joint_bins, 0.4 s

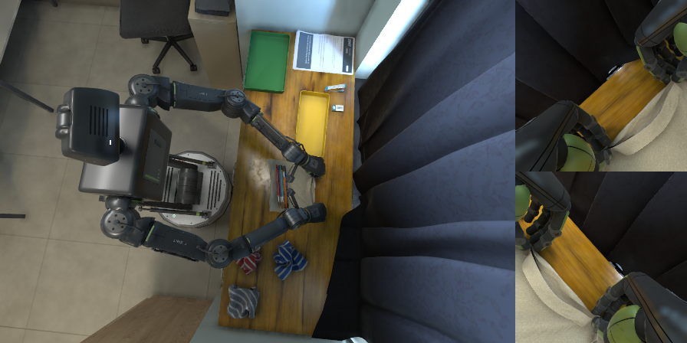R joints 77 18 -95 48 -111 33 -155, 709 -113 776, 11 4 -99, 94 31 12, 0, tips 16 44 122, 21 57 125, 4 53 124, -13 51 122, -28 54 109. L joints 68 10 -76 50 42 -44 39, 701 44 778, 13 -6 -99, -97 20 -14, 3, tips 15 -39 123, 21 -57 125, 4 -57 125, -12 -57 121, -28 -58 109. Torso joints 354. Base. Camera 467 -190 1922, -2 20 -98, 100 8 0

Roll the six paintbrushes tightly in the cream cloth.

128 128 128 128 128 128 128 0 128 128 128 128 128 128 128 128 128 128 128 128 128 128 128 129 126 128 124 130 129 126 53 128 132 129 128 125 128 128 125 128 128 125 128 128 122 128 128 128 128 128
